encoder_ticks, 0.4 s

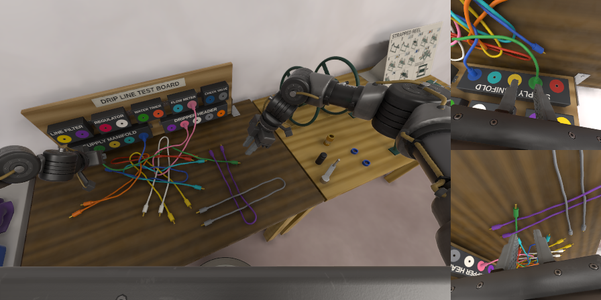R joints 78 23 -93 81 -62 7 47, 551 -84 140, -7 41 -91, -98 -17 0, 28. L joints 41 71 -67 111 -32 -47 113, 520 473 123, 63 15 -76, -23 97 0, 28. Torso joints 857. Base. Head 0 54. Camera 122 0 723, 58 0 -81, 0 -100 0
2935,2308,986,2971,1341,2130,2588,28,2513,2856,1281,3315,1683,1517,3338,28,857,0,0,2048,2047,2666

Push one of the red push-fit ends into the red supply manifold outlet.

2934,2307,986,2971,1342,2130,2588,28,2553,2848,1285,3307,1644,1661,3193,28,857,0,0,2048,2047,2666
